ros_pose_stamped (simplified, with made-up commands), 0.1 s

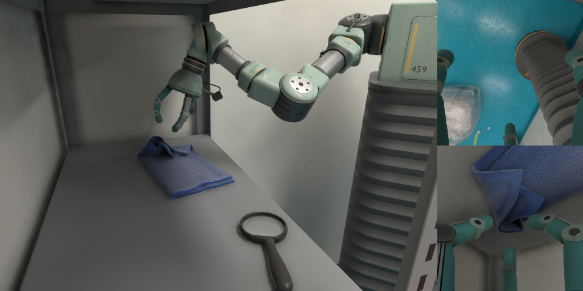R 423 -627 1047, 27 -29 -92, 95 -8 30, 50, tips 0 -33 147, 28 17 146, -29 17 147. L 418 142 1151, 0 0 -100, 0 -100 0, 142, tips 0 82 147, 71 -41 147, -71 -41 147. Camera 1093 -154 1275, -84 -42 -34, -44 90 0
right_pose: {position: {x: 0.4232, y: -0.6271, z: 1.0470}, orientation: {x: 0.734, y: 0.649, z: 0.005, w: 0.201}}
right_gripper: {position: 0.0504}
right_thumb: {thumb_x: 0.0000, thumb_y: -0.0332, thumb_z: 0.1466}
right_index: {index_x: 0.0285, index_y: 0.0169, index_z: 0.1465}
right_middle: {middle_x: -0.0287, middle_y: 0.0167, middle_z: 0.1467}
left_pose: {position: {x: 0.4179, y: 0.1417, z: 1.1514}, orientation: {x: 1.000, y: 0.002, z: -0.001, w: 0.000}}
left_gripper: {position: 0.1421}
left_thumb: {thumb_x: 0.0000, thumb_y: 0.0820, thumb_z: 0.1466}
left_index: {index_x: 0.0711, index_y: -0.0410, index_z: 0.1465}
left_middle: {middle_x: -0.0711, middle_y: -0.0410, middle_z: 0.1465}

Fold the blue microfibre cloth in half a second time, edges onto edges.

right_pose: {position: {x: 0.4217, y: -0.6251, z: 1.0477}, orientation: {x: 0.734, y: 0.648, z: 0.006, w: 0.203}}
right_gripper: {position: 0.0502}
right_thumb: {thumb_x: 0.0000, thumb_y: -0.0331, thumb_z: 0.1466}
right_index: {index_x: 0.0283, index_y: 0.0169, index_z: 0.1465}
right_middle: {middle_x: -0.0293, middle_y: 0.0172, middle_z: 0.1465}
left_pose: {position: {x: 0.4180, y: 0.1418, z: 1.1513}, orientation: {x: 1.000, y: 0.002, z: -0.001, w: 0.001}}
